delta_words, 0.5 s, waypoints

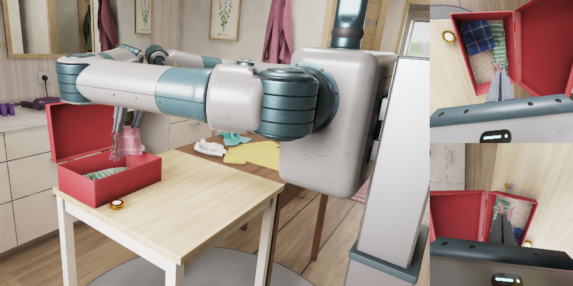R -267 319 1202, -29 95 13, 80 32 -51, 2. L -316 318 1130, -22 94 25, -79 -32 52, 3. Base. Camera 534, 2 30 95, 100 -7 0

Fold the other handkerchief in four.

R left 40 down 37 away 30 tipaway 2 tipleft 3 close 2 L left 40 down 35 away 30 tipaway 3 tipleft 3 close 3 B500500500
